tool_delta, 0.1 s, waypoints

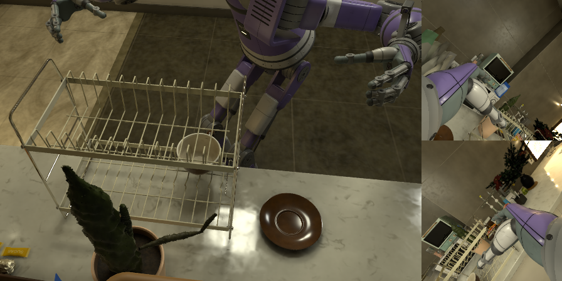R -321 492 788, 58 13 -80, -81 2 -59, 96, tips 15 -11 123, 21 104 125, 4 105 125, -13 106 122. L 267 428 519, -97 3 -24, -22 22 95, 96, tips 15 11 123, 21 -104 125, 4 -105 125, -13 -105 122. Camera 799, 0 77 64, 100 0 0

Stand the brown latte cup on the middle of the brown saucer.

R505499499504510506484t500511501i500488501m500488500r500488500 L494493498506497506484t500489501i500512501m500512500r500512500
